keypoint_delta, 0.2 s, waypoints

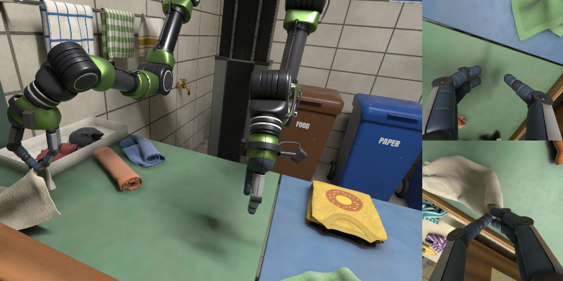R -365 304 461, -15 99 -5, 95 16 28, 0, tips 0 -9 146, 12 4 147, -12 4 147. L 117 323 411, 0 100 0, -16 0 -99, 39, tips 0 29 145, 12 -28 147, -12 -28 147. Base. Camera 1273, 4 43 90, 100 -8 0

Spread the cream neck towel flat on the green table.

R540454494487495484484498490t500513495i500491496m500490495 L500500500t500500500i500500500m500500500 B500500500
